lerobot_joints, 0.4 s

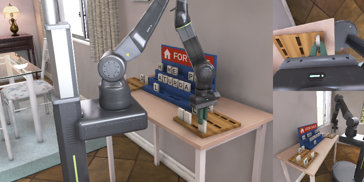R joints 19 47 109 0 23 63, 397 -186 845, -1 0 -100, -99 -15 1, 11. Torso joints 511. Base. Camera -203 -1191 1391, 28 90 -33, 95 -31 -5
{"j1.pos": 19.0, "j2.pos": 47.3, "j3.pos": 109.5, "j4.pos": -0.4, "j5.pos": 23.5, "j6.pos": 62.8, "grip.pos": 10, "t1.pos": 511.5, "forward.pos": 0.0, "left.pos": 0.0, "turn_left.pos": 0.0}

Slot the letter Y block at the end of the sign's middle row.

{"j1.pos": 17.6, "j2.pos": 40.1, "j3.pos": 109.6, "j4.pos": -0.4, "j5.pos": 30.6, "j6.pos": 57.6, "grip.pos": 0, "t1.pos": 511.5, "forward.pos": -0.1, "left.pos": -0.2, "turn_left.pos": 0.0}
